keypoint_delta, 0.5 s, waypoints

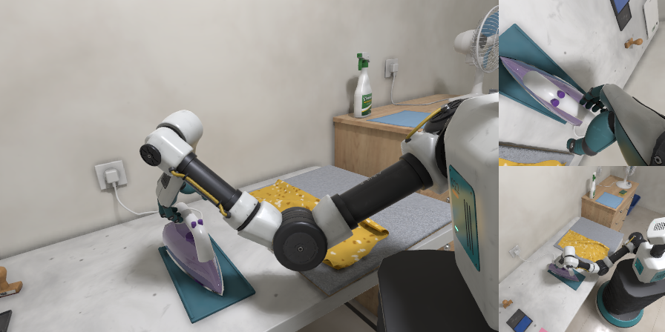R -174 327 666, 29 76 58, -84 49 -23, 67, tips 14 6 124, 21 88 125, 4 88 125, -12 89 122, -27 88 110. Camera 491, -3 33 94, 100 9 0

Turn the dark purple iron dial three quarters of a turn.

R500452501496502498504498500t500500500i500500500m500500500r500501500l500502499
